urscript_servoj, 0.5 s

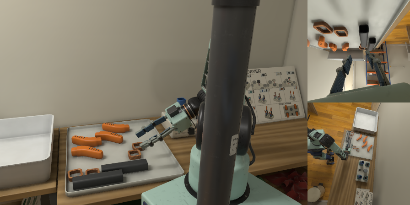R joints 48 44 8 118 60 62 5, 440 -54 126, 35 78 -51, -93 27 -24, 54. Torso joints 419. Base. Camera -317 415 608, 77 -52 -35, -56 -83 1
servoj([0.8349, 0.7625, 0.1318, 2.0670, 1.0558, 1.0784, 0.0952])
rq_move(156)
set_torso([0.419])
set_base([0.000, 0.000, 0.0000])

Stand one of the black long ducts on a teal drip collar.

servoj([0.7641, 0.9248, 0.1502, 2.0214, 1.0871, 1.0945, 0.2478])
